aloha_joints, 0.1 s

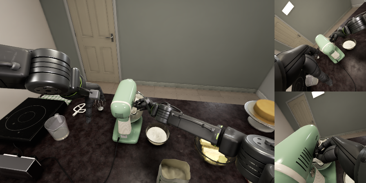R joints 70 14 -90 71 25 -22 124, 652 119 247, 12 85 -52, 99 -14 0, 0, tips 14 36 103, 22 47 106, 4 41 103, -10 40 103, -23 41 92. L joints -17 130 32 136 85 -54 76, 429 206 421, 0 0 -100, -100 0 0, 81, tips 13 10 103, 18 -89 104, 3 -90 105, -11 -90 102, -24 -88 86. Torso joints 864. Camera 142 19 718, 79 15 -59, 18 -98 0
[-0.297, 2.263, 0.554, 2.375, 1.487, -0.949, 1.323, 1.00, 0.013, 0.010, 0.103, 0.018, -0.089, 0.104, 0.003, -0.090, 0.105, -0.011, -0.090, 0.102, -0.024, -0.088, 0.086, 1.228, 0.236, -1.564, 1.232, 0.437, -0.386, 2.160, 0.00, 0.014, 0.036, 0.103, 0.022, 0.047, 0.106, 0.004, 0.041, 0.103, -0.010, 0.040, 0.103, -0.023, 0.041, 0.092, 0.864]

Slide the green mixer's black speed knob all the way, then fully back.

[-0.311, 2.270, 0.555, 2.363, 1.485, -0.942, 1.320, 1.00, 0.013, 0.010, 0.103, 0.018, -0.089, 0.104, 0.003, -0.090, 0.105, -0.011, -0.090, 0.102, -0.024, -0.088, 0.086, 1.277, 0.185, -1.628, 1.095, 0.539, -0.293, 2.121, 0.00, 0.017, 0.051, 0.096, 0.016, 0.030, 0.098, 0.004, 0.041, 0.103, -0.010, 0.040, 0.103, -0.023, 0.042, 0.092, 0.864]
